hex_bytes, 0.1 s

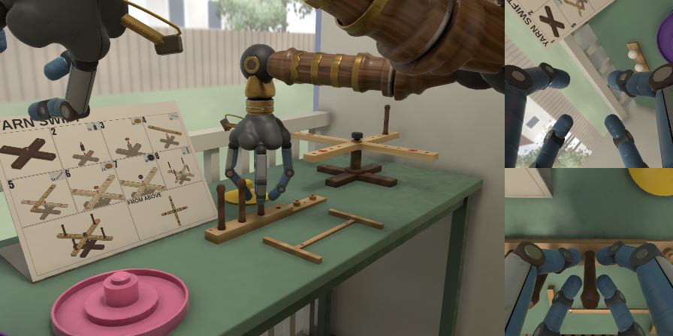R 16 310 966, 0 100 0, 100 0 3, 34, tips 0 -27 179, 27 -1 179, 0 27 179, -27 0 179. L -261 25 516, -64 58 50, 54 81 -24, 70, tips 0 45 179, 45 0 179, 0 -45 179, -45 0 179. Base. Camera 382, 0 25 97, 100 0 0

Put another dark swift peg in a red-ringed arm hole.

801806808800800800D31800800800800800800800800800800800800800800800800800800A49800800800800800800800800800800800800800800800
